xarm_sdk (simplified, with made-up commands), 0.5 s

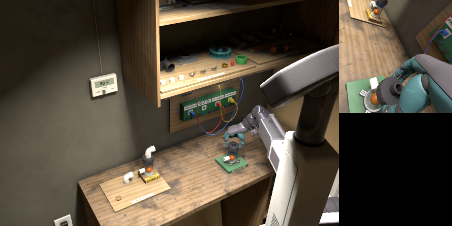R 704 72 123, -1 -1 -100, 43 90 -1, 50, tips 13 12 122, 24 77 123, 6 76 122, -8 30 71, -16 30 62. Base. Camera -612 549 1160, 84 -10 -53, -11 -99 0
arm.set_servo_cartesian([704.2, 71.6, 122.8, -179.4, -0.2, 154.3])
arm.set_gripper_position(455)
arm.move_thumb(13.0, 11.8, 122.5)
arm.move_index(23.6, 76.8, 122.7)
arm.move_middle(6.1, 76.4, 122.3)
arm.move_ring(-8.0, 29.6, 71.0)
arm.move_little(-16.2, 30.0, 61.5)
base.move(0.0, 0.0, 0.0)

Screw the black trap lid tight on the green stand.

arm.set_servo_cartesian([703.2, 72.7, 117.8, -179.7, 0.3, 98.7])
arm.set_gripper_position(318)
arm.move_thumb(18.6, 24.9, 120.4)
arm.move_index(22.6, 68.9, 122.7)
arm.move_middle(6.1, 70.5, 121.3)
arm.move_ring(-7.8, 28.9, 64.4)
arm.move_little(-16.5, 31.4, 57.2)
base.move(0.0, 0.1, 0.0)
